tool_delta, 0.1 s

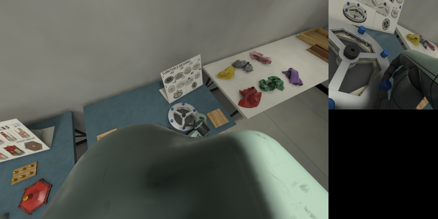R 260 851 323, 5 100 2, 36 -4 93, 5, tips 22 38 127, 26 72 130, 8 54 76, -13 52 67. Base. Camera 1678, 0 89 46, 100 0 0

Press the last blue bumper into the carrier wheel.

R500497507500500500495t502514494i502486493m500500500r500500500 B500500500
